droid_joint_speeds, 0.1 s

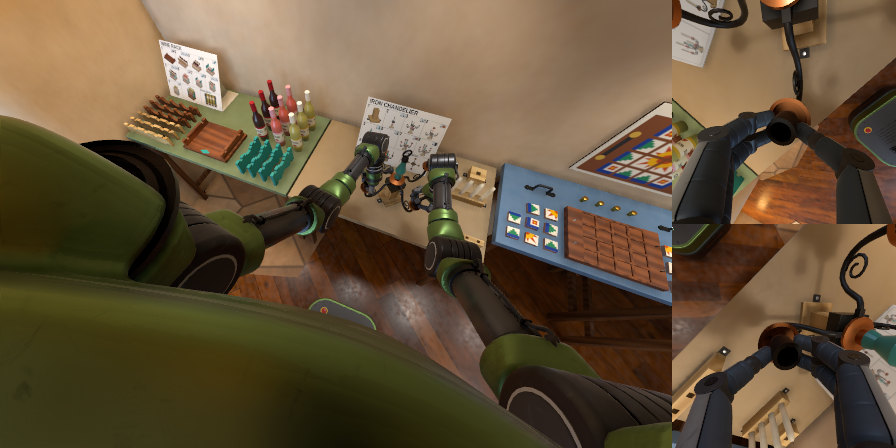R joints -11 36 50 -16 -103 -44, 665 -112 1012, 18 23 -96, 57 77 29, 21, tips 0 -19 144, 12 18 146, -12 18 146. L joints -10 37 50 16 -102 44, 669 115 1013, 25 15 -95, -80 -52 -30, 21, tips 0 20 144, 12 -18 146, -12 -18 146. Torso joints 844. Base. Camera 92 23 1827, 39 16 -91, 38 -92 0

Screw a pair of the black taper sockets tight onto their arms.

[0.02, -0.01, 0.01, 0.87, -0.17, 2.23, 0.95, 0.000, 0.000, 0.000, 0.000, 0.000, 0.000, 0.000, 0.000, 0.000, -0.01, 0.05, -0.09, -0.89, -0.17, -2.26, 0.95, 0.000, 0.000, 0.000, 0.000, 0.000, 0.000, 0.000, 0.000, 0.000, 0.000, 0.000, 0.000, 0.00]
